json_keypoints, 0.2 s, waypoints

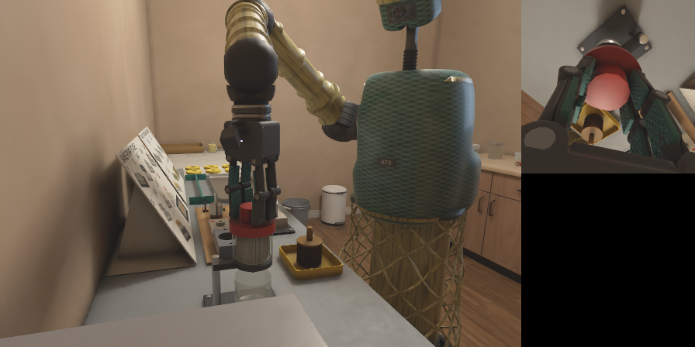R 836 -1 191, 0 0 -100, -2 -100 0, 40. Base. Camera 1239 356 365, -75 -63 -21, -64 77 0
{"arm": {"points": [836.3, -1.7, 311.4, 836.7, 28.9, 191.5, 835.5, -31.5, 191.3]}, "base": [0.0, 0.0, 0.000]}

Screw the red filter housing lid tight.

{"arm": {"points": [838.3, 0.6, 311.2, 849.5, 22.4, 191.0, 826.2, -23.1, 191.5]}, "base": [0.2, 0.0, 0.000]}
